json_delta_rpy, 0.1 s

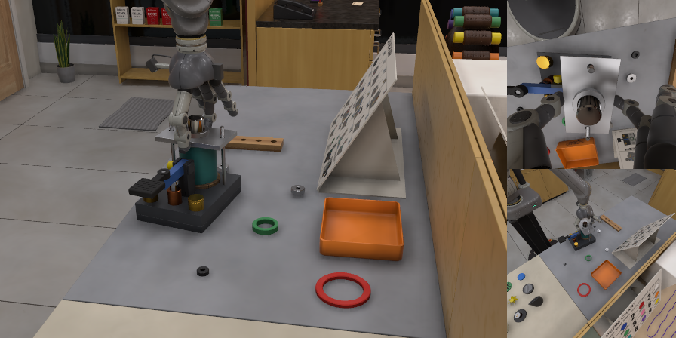R 533 282 152, 0 1 -100, 26 97 1, 81, tips 0 -58 176, 30 117 163, 0 47 178, -30 119 162. Base. Camera 812 -893 625, -12 90 -42, 99 13 -2

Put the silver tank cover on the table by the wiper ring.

{"arm": {"position": {"x": 0.1, "y": 0.2, "z": 3.7}, "grip": 0.44, "thumb": {"thumb_x": 0.0, "thumb_y": 2.0, "thumb_z": -0.6}, "index": {"index_x": 0.0, "index_y": -2.1, "index_z": 1.3}, "middle": {"middle_x": 0.0, "middle_y": -1.7, "middle_z": -1.1}, "ring": {"ring_x": 0.0, "ring_y": -2.0, "ring_z": 1.5}}}
